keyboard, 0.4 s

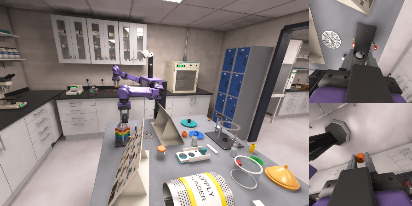R -474 334 1630, 0 100 0, -100 0 -7, 26. L -216 430 919, 0 100 0, -98 0 -21, 41. Base. Camera 646, 1 32 95, 100 -4 0

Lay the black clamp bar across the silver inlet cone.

R> x9 L> s3 q1 x8
